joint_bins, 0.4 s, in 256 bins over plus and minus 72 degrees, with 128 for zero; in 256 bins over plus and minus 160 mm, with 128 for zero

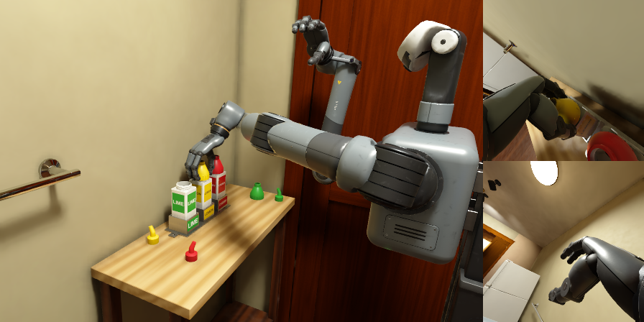R joints 55 13 18 133 92 -72 16, 367 -40 573, -4 95 -32, 12 32 94, 68, tips 17 4 124, 27 89 125, 6 89 125, -16 89 121. L joints 99 9 -89 44 77 -104 124, 688 6 162, 0 -1 -100, -28 -96 0, 53, tips 17 -12 124, 27 -81 125, 6 -81 125, -16 -80 121. Torso joints 614. Base. Camera 18 837 521, 51 -82 -28, -84 -54 4

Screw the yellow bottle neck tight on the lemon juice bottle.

128 128 128 128 128 128 128 183 128 128 128 128 128 128 128 128 128 128 128 128 128 144 125 156 125 139 121 91 130 103 122 127 141 126 128 134 126 128 130 128 128 128 128 128
